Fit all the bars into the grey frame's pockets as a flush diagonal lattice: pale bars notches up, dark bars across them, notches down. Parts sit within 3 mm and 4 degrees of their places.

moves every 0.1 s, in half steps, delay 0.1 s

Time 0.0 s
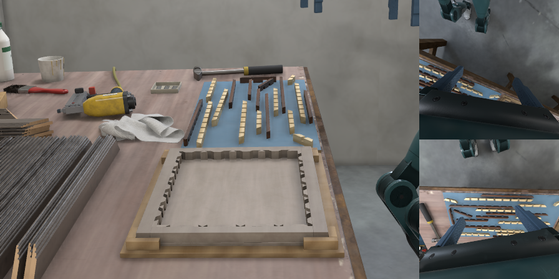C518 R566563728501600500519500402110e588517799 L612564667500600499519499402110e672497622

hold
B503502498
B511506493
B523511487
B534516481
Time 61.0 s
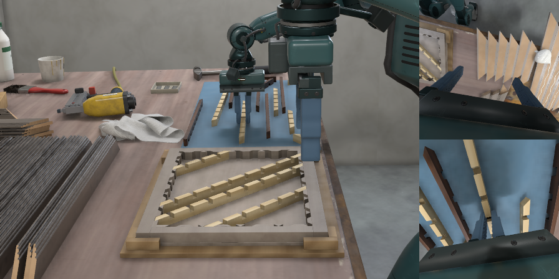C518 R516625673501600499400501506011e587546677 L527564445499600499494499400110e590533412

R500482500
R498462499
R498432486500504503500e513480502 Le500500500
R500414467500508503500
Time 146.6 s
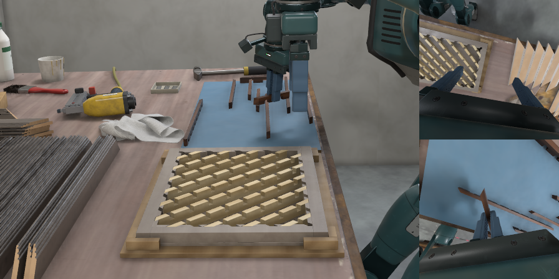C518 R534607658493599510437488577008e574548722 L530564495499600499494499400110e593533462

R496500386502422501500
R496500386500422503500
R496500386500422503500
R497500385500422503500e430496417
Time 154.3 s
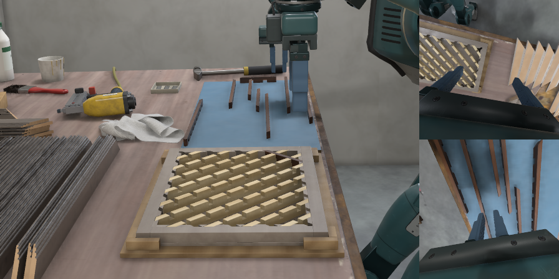C518 R544607739500600500400500507020e618542730 L530564495499600499494499400110e593533462

R499520504
R500518500
R501514498
R498508499
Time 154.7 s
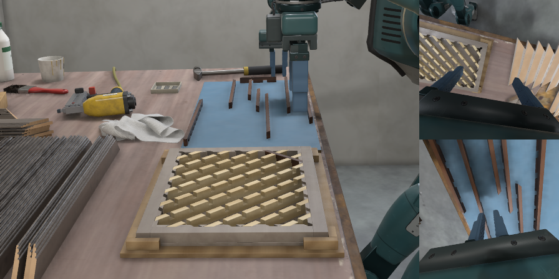C518 R544611740500600500400500507020e618542730 L530564495499600499494499400110e593533462

R498506499
hold
hold
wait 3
R518508499498500499500e514504501
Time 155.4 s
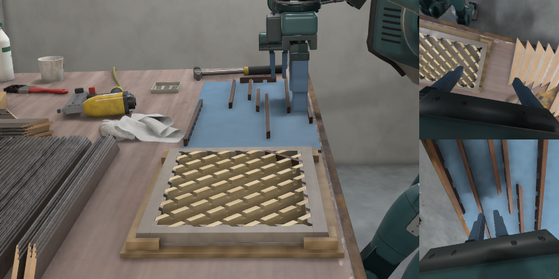C518 R544612740500600500400500507020e618543730 L530564495499600499494499400110e593533462

R535516497e527502498
R531526496498502499500e521500499
R518536499e507500500
R508544499e496502502
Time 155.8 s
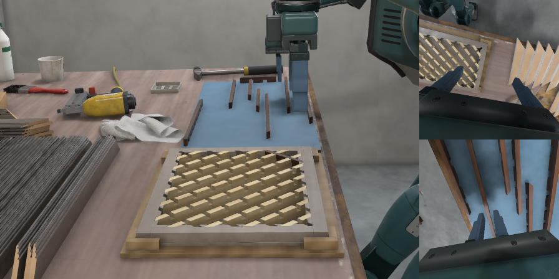C518 R549615739500600499400500508020e622543730 L530564495499600499494499400110e593533462

R503542500e490502503
R500530500e490500503
R500518500e493500502
R500508500e499500502
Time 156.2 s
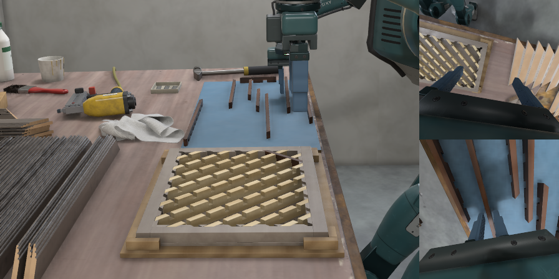C518 R550623739501600499400501508020e620543730 L530564495499600499494499400110e593533462

R500504500e499502502
Re500500500
hold
R500498500500500500480
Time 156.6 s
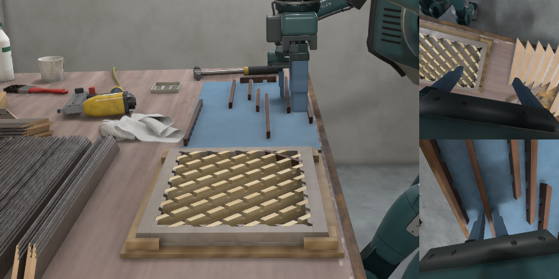C518 R550625739501600499400501508020e620543730 L530564495499600499494499400110e593533462

R500500500
hold
hold
hold
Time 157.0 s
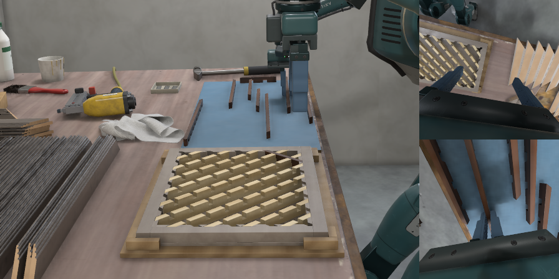C518 R550625739501600499400501508008e620543730 L530564495499600499494499400110e593533462

hold
R500482500
R500460497
R494434478499496502500
R488420450500492503500
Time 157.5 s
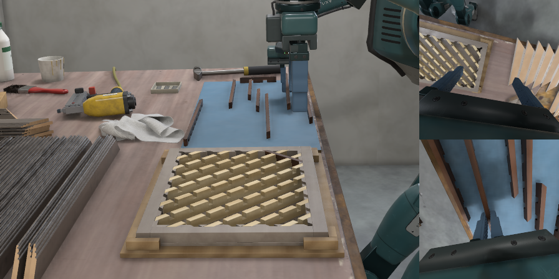C518 R550619738500600499400500508008e622542729 L530564495499600499494499400110e593533462

R480438417500490503500
R472466391500486503500
R468486377500484503500
R469496376500482503500
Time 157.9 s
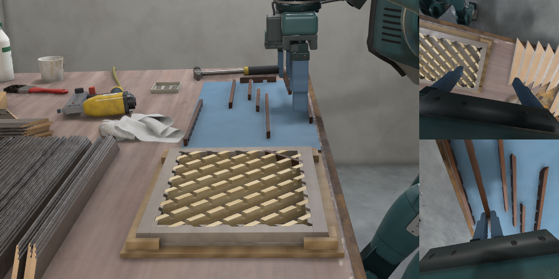C518 R546608722498600500400498500008e621542730 L530564495499600499494499400110e593533462

R467500375498482503500
R468502373498484503500
R469500376499484504500
R469500376499482504500e404504490 Le500502500
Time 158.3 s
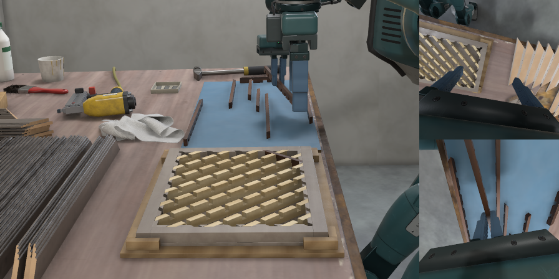C518 R539607695496600499401496487008e608544730 L530564495499600499494499400110e593533462

R468500373499482504500e392498483
R467498375499482504500
R470500374498482503500
R470500374496484505500
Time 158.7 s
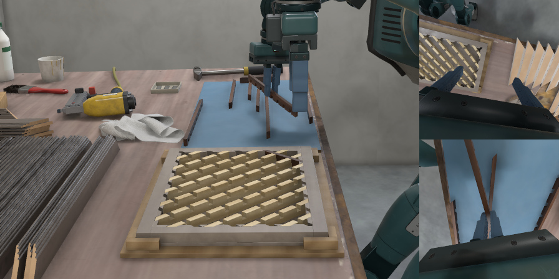C518 R533607667493600499404493474008e584545726 L530564495499600499494499400110e593533462

R470500374496484505500
R468498373498482503500e393504426
R468498373498482503500e400504414
R470500374498484506500e410506404
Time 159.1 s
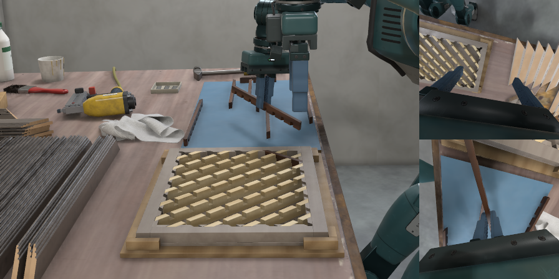C518 R526607636491600496409490460008e554547707 L530564495499600499494499400110e593533462

R470500374498484506500e421502400
R468498373498482503500
R468498373498482503500
R470500374496482505500
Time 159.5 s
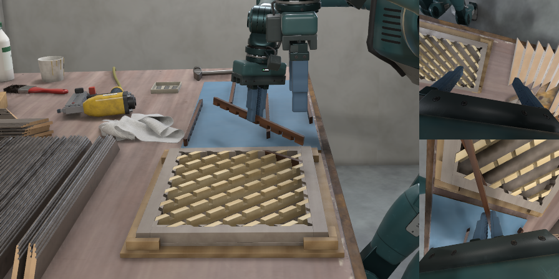C518 R520607612489599494414488451008e541548689 L530564495499600499494499400110e593533462

R470500374496482505500
R469502379496484505500
R472506388498486503500
R476512406498486503500
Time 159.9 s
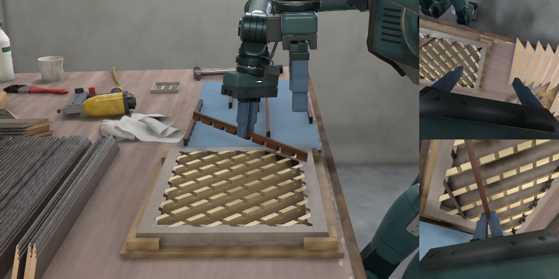C518 R513607582488599491422484439008e532549658 L530564495499600499494499400110e593533462

R484516438498490503500
R489518469
R493520490
R497522498
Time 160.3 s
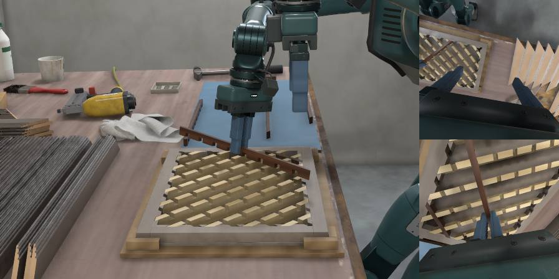C518 R510610570487599489426483435008e532551650 L530564495499600499494499400110e593533462

R499520502
R499514502
R499510502
R500506500
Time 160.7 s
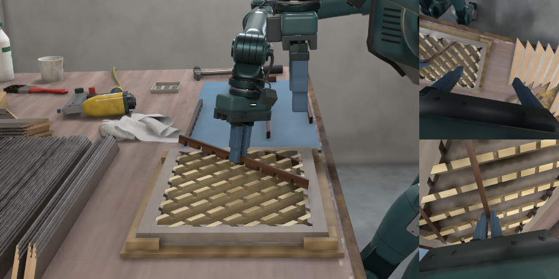C518 R510614570487598489426483435008e532553649 L530564495499600499494499400110e593533462

hold
hold
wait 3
R499512502498498499500
R499524502497498498500
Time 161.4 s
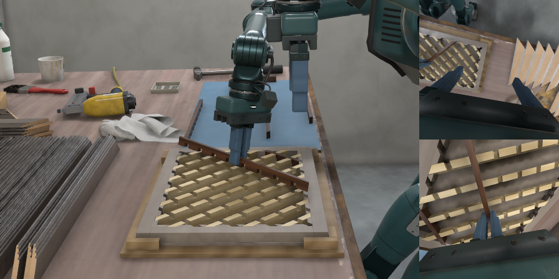C518 R510615570487598489426483435008e532553649 L530564495499600499494499400110e593533462

R499524502
R498516499
R502508501
R502506504
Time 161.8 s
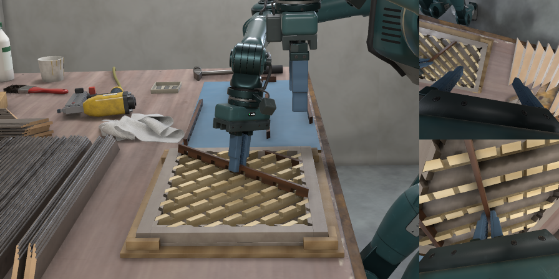C518 R510619570488598488426483435008e533556650 L530564495499600499494499400110e593533462

R504504505501500496500
R505506506506500492500
R504506505511500488500
R502506504514500485500
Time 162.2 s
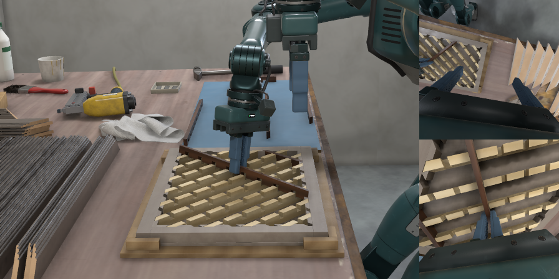C518 R510620570490599489426485435008e533556649 L530564495499600499494499400110e593533462

R500508503514498485500
R499508502512498487500
R500508503
R502508501504500498500
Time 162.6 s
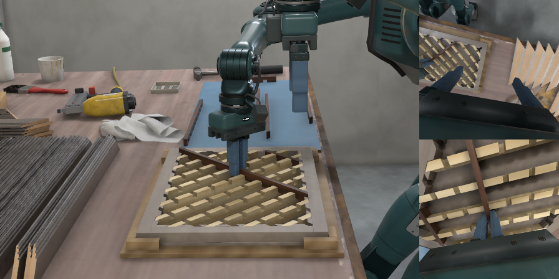C518 R510621570500600497425499434008e534556643 L530564495499600499494499400110e593533462

R500510500
R499510502
R499508502
hold
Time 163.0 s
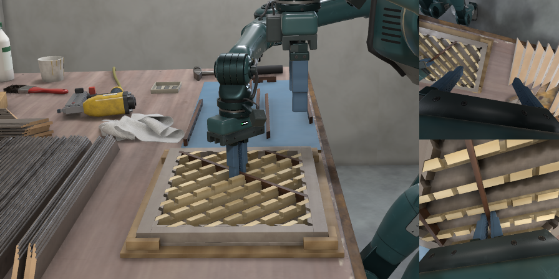C518 R510623570501600499425500434008e534557641 L530564495499600499494499400110e593533462

hold
R499504502502500501510
R499504502502500501509
hold
hold
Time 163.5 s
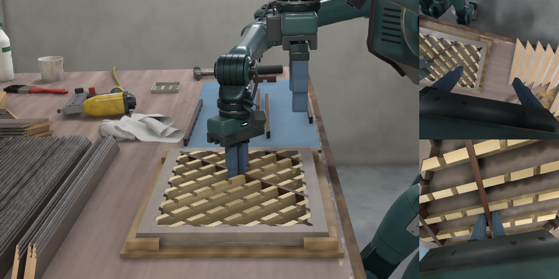C518 R510624571501600499425500434018e534557641 L530565495499600499494499400110e593533462

R501496498
R500482500
R500462503
R499438522500502500500
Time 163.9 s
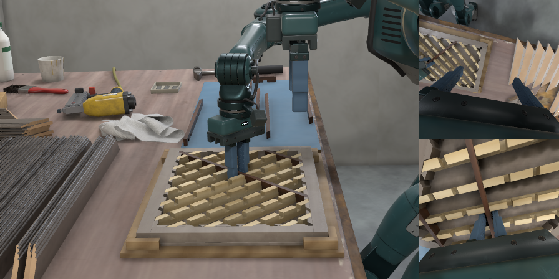C518 R510621571501600500425500434017e533555642 L530564495499600499494499400110e593533462

R499422544498506499503
R498436579498510499500
R499462604500514500500
R496484618500514500500
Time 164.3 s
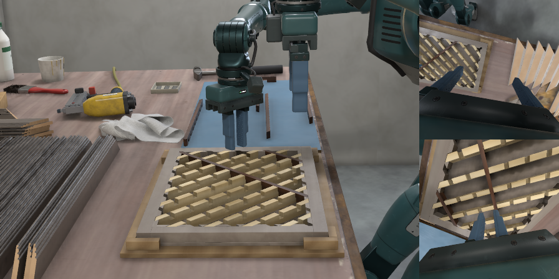C518 R510608580501600499422500437020e532549653 L530564495499600499494499400110e593533462

R496494620501514498500
R498500622501516498500
R498502622501516498500
R495502622501516498500
